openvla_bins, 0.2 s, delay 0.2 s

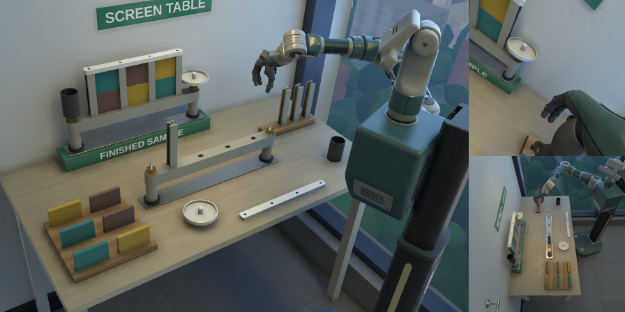R 98 -242 1771, -9 80 60, -55 -54 63, 39, tips 15 20 124, 24 74 125, 6 74 126, -10 40 66, -21 39 60. Base. Camera 1073, 7 -81 -58

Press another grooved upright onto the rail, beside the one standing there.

153 118 156 130 128 128 104 128 128 128 128 128 128 128 128 128 128 128 128 128 128 128 128 128 128
